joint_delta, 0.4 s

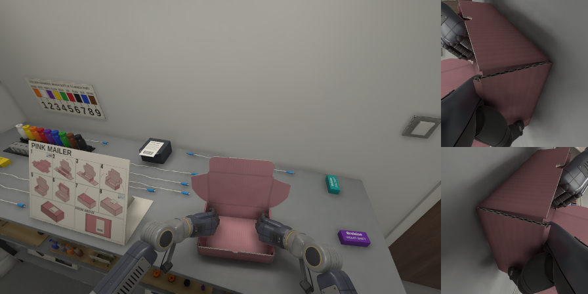R joints 81 14 -94 96 42 -45 -106, 514 -111 883, 78 -9 -61, 3 99 -12, 3, tips 10 39 122, 21 57 123, 5 57 123, -12 57 122, -28 59 109. L joints 78 22 -98 96 44 -40 -97, 513 117 878, 77 10 -63, -4 99 11, 12, tips 14 -35 122, 20 -64 124, 4 -61 125, -12 -58 121, -28 -60 109. Torso joints 660. Base. Head 7 38. Camera 116 10 1534, 78 10 -61, 13 -99 0

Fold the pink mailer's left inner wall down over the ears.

R486502511492499496502497t509534481i499481490m500492496r500500500l500500500 L523498468488495533469488t504476490i500516495m500512496r500503500l500503500 T499 B500500500
